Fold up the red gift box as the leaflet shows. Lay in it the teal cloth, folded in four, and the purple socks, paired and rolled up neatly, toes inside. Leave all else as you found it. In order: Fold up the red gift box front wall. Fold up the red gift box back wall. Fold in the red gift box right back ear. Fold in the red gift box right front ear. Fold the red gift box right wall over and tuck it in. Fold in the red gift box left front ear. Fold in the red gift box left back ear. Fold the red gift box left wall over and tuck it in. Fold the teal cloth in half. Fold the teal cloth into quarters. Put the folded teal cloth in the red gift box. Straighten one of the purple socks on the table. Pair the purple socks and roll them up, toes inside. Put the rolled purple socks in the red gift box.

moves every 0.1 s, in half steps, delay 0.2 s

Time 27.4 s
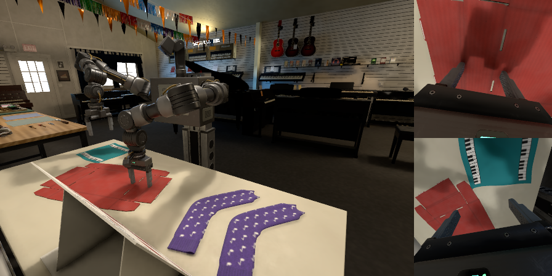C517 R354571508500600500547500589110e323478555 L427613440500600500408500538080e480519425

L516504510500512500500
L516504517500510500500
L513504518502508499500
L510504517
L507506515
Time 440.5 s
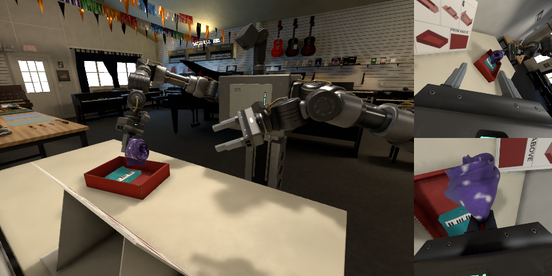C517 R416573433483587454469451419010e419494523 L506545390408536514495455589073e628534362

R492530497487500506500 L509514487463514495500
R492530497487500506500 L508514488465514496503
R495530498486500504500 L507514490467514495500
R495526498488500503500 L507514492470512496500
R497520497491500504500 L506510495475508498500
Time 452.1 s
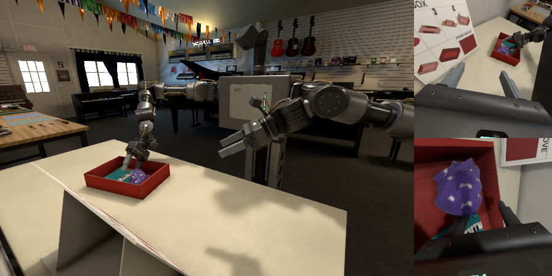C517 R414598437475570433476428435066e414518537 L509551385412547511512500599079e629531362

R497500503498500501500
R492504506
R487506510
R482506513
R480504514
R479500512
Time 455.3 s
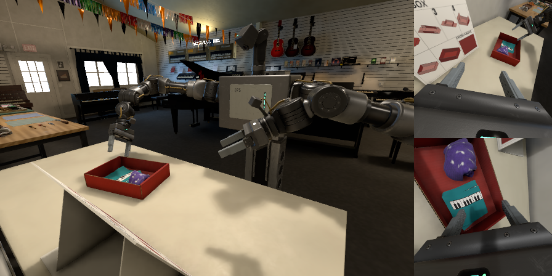C517 R396583459503580439453448429084e417511557 L509551385412547511512500599079e629531362

R488500521496502462500
R489502520496502462500
R490500518496500462500
R491500515496500462503
R492500512495502460500
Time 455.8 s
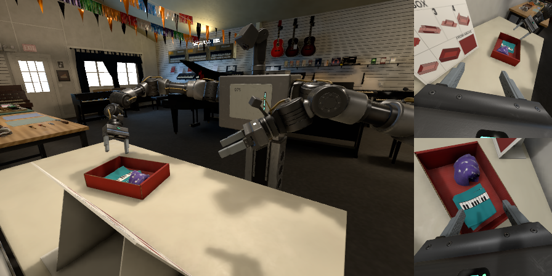C517 R393583464528572437438463431084e416513555 L509551385412547511512500599079e629531362

R494502511495502460504
R497504508496502462500
R499504507497500464500
R500506504497500464500
R501506502497502469500
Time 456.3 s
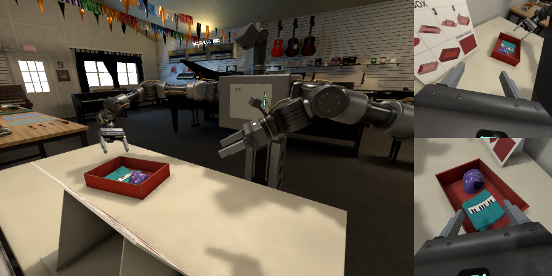C517 R391584467549557434428484433088e415519547 L509551385412547511512500599079e629531362

R503504501497502475500
R501502502497500484500
R501500502498500490500
hold
hold
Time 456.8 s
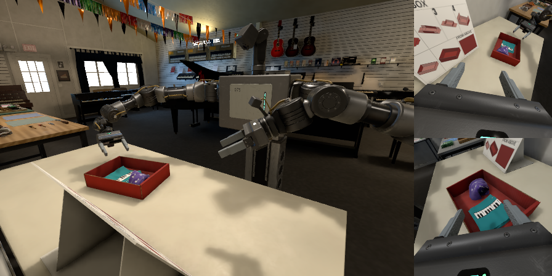C517 R391585468560543433426499433088e414526541 L509551385412547511512500599079e629531362

R502500499
hold
R505498496503500503503
R514494492508498507500
R528488483513494514500
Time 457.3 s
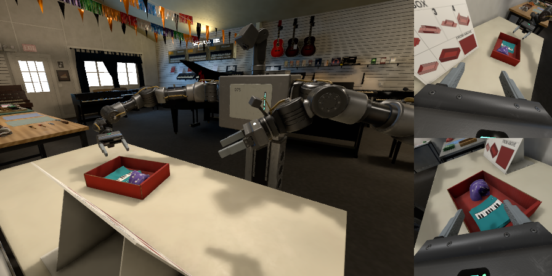C517 R391585468560542432425500433088e414526542 L509551385412547511512500599079e629531362

R542482477518492520500
R547482472524492524504
R547482472525492526500
R543486474525490526503
R542490477525490526500
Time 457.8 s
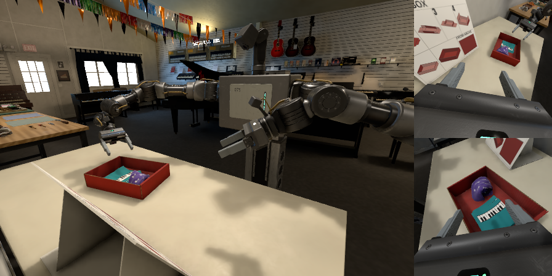C517 R400582463556560443429499430095e415513543 L509551385412547511512500599079e629531362

R538494478525490526500
R538498476520490526500
R533500476514488527503
R530502475504486529500
R528502474497484532500
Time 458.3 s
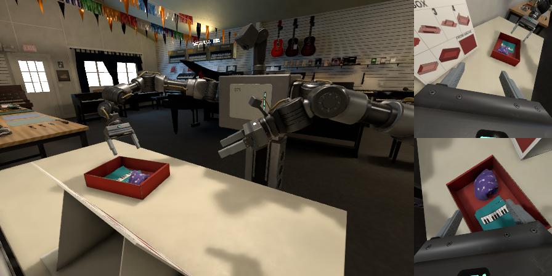C517 R410580457543581461435498424101e416502536 L509551385412547511512500599079e629531362

R529504476495482533500
R529504476494482531500
R526506475494482531500
R524508476494484531504
R522508477496484530500e501502482
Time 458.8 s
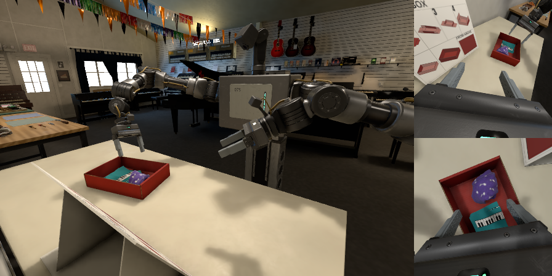C517 R417581450525590464450480416101e417498533 L509551385412547511512500599079e629531362

R523510479496484530505
R521514479494484531500
R520514480494484531500
R516516482495484528500
R513514485497486523500
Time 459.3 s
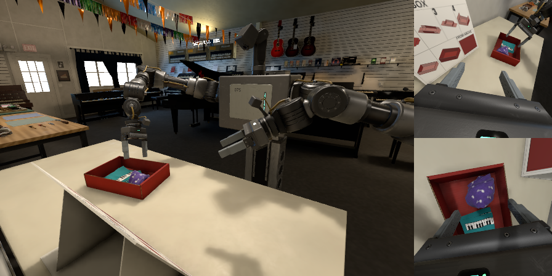C517 R423584444505592462471465411106e417498528 L509551385412547511512500599079e629531362

R508514490497490517500
R506512495498494510500
R502516499498498505500
R500522500
R500530500498500501500
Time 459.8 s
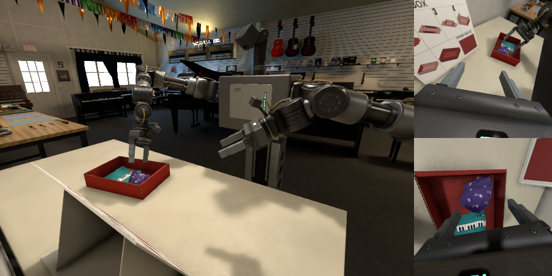C517 R426587442494591460485459410106e417499524 L509551385412547511512500599079e629531362

R500528500
hold
hold
hold
hold
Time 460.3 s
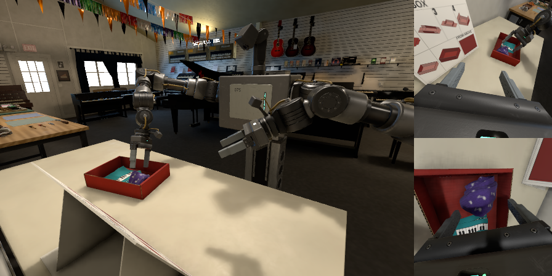C517 R425593442493591459486458410106e417502524 L509551385412547511512500599079e629531362

hold
R500502500
R500508500
R500512500
R500512500
R500512500497502499500
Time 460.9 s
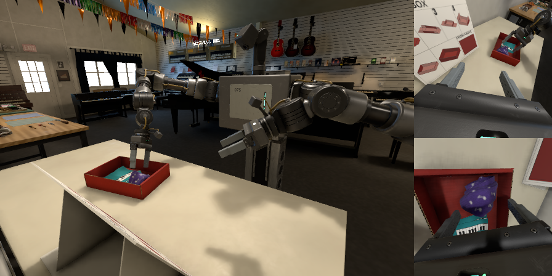C517 R425594442493591459486458410106e417503524 L509551385412547511512500599079e629531362

R500512500
R500512500
R499510498
R501512497
R502512499
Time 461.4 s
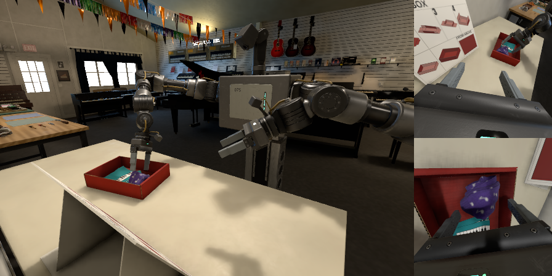C517 R425597441493590458485457411106e416505524 L509551385412547511512500599079e629531362

R500512500
R500512500
R499512498
R499512498
R499512498
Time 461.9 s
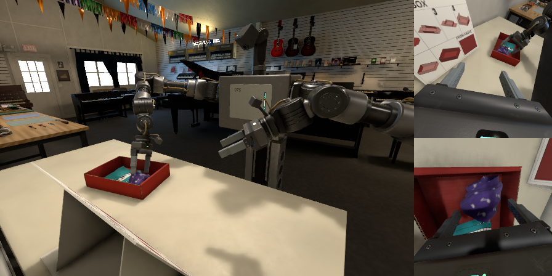C517 R425600441493590458485457411106e416507523 L509551385412547511512500599079e629531362

R500512500
R500512500502500499500
R499512498
R501510497
R501510497502500499500
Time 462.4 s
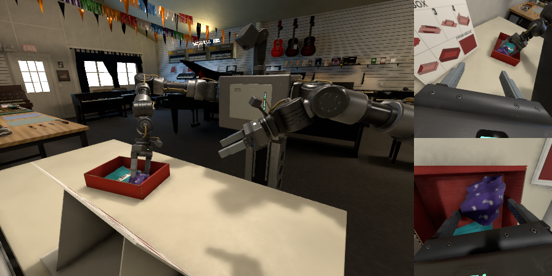C517 R425603441493591459484458411106e416509521 L509551385412547511512500599079e629531362

R500510496504500500500
R499510494504500500500
R499508492506498499500
R499506492508500499500
R499506492511500500497
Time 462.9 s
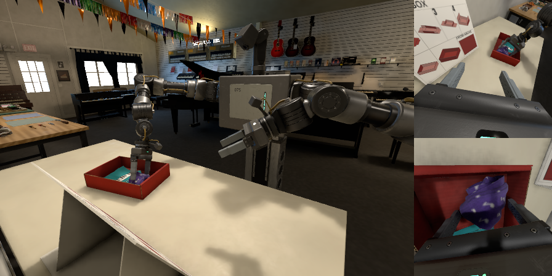C517 R425606440494592461484461409106e416510518 L509551385412547511512500599079e629531362

R499506492511500500500
R499506492510500498500
R499506492510500498497
R499506492512500497500
R499504492513500499500
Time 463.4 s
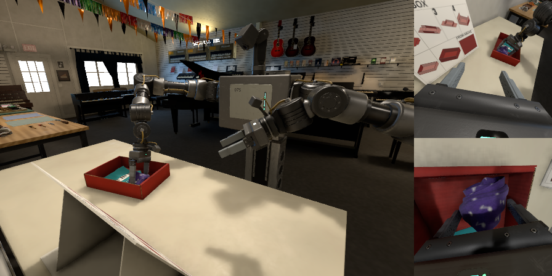C517 R425607437495595469484469406100e418509510 L509551385412547511512500599079e629531362

R499504492511500500492
R499506494511500500500
R501506497508500499493
R499504498506500499500
R501504502506500499492
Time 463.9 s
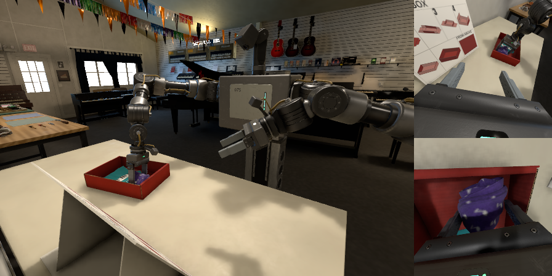C517 R424609435496598479484479404086e421509502 L509551385412547511512500599079e629531362

R501504502
R501504502502500499492
R500502504
R500502504502500499493
R500502504
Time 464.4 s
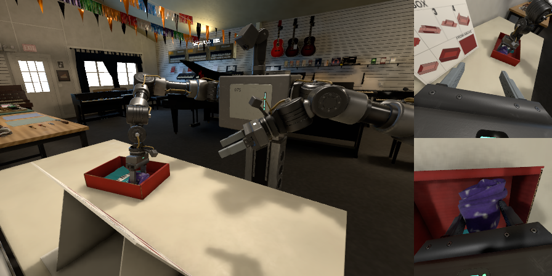C517 R424610436497598482484482403069e422509501 L509551385412547511512500599079e629531362

R501502502500500500492
R502502504
R502502504500500500492
R500502504
R500504504
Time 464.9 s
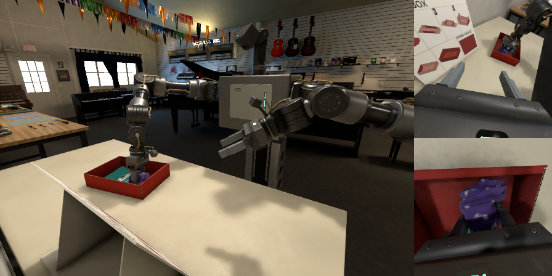C517 R425610436497598482484482403048e421509501 L509551385412547511512500599079e629531362

hold
hold
hold
R498498501496500502509
R498494501490500502518e495490518
R498492501488500503500
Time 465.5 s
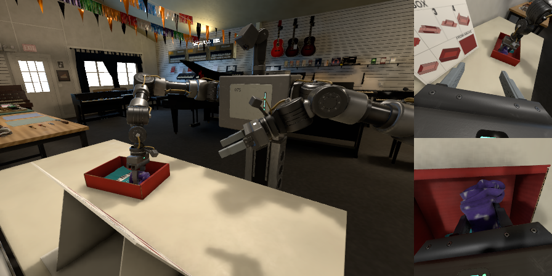C517 R425610437497598482484482403047e421509502 L509551385412547511512500599079e629531362

R499490498490500502510
R501492497494500501500
R501492497496500500510
R500490500
R501486502498500501510
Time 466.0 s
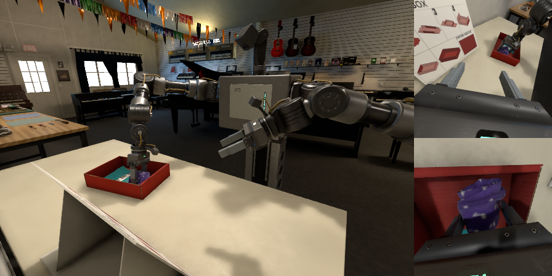C517 R424609437496597475484474405081e420508506 L509551385412547511512500599079e629531362

R501476502
R501468502502500499503
R500462500
R501462502504500500500
R501462502
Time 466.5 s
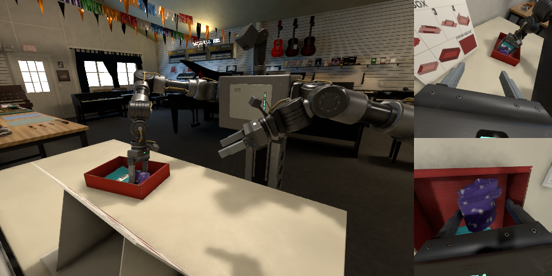C517 R425603437496597474484474405097e420504508 L509551385412547511512500599079e629531362

R501462502502500499503
R501464502502500499500
R499464503
R501464502
R500464504
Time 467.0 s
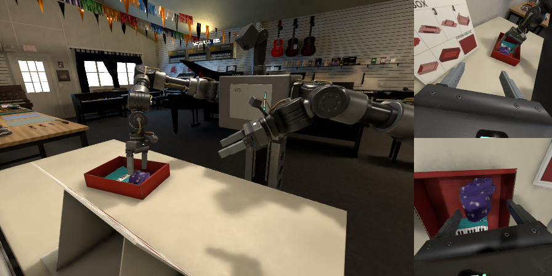C517 R425594438496597476484476404100e421498509 L509551385412547511512500599079e629531362

R500464504
R502466505
R501478502
R501492502
hold
